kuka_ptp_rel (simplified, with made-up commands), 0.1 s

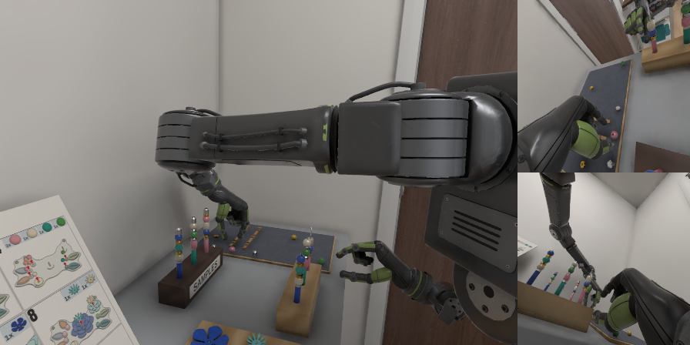R joints 9 21 -67 97 29 31 -3, 315 137 60, 41 87 -26, 27 16 95, 15, tips 15 26 125, 15 68 125, 7 43 74, -10 40 66, -22 39 60. L joints 83 56 -101 63 132 -67 -88, 515 357 60, 0 1 -100, -16 99 1, 14, tips 15 -27 125, 15 -68 126, 6 -43 74, -10 -40 66, -21 -39 59. Torso joints 472. Base. Camera -271 478 404, 95 -23 -21, -22 -97 3

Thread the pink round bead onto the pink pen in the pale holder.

R: GRIP(14.6)
L: PTP_REL {A1 -1.92, A2 -0.91, A3 0.76, A4 -2.00, A5 1.01, A6 0.05, A7 -1.74}
